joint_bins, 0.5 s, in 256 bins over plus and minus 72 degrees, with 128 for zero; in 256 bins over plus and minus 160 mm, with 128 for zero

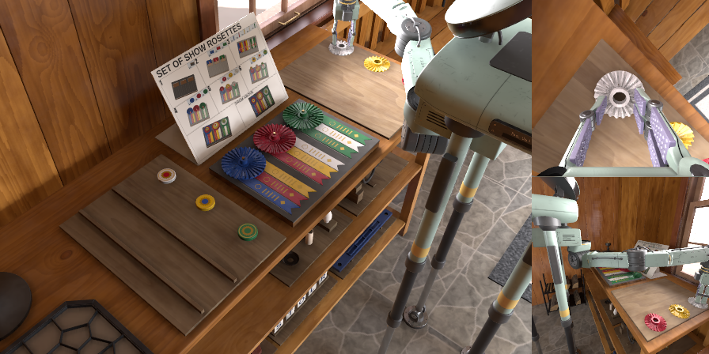R joints 59 98 -90 41 95 -96 -151, 767 -433 48, 0 0 -100, -74 -67 0, 44. Torso joints 605. Base. Camera -144 1063 1132, 45 -53 -72, -76 -65 0

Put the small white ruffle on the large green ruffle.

129 126 128 129 127 129 129 93 128 128 128 128
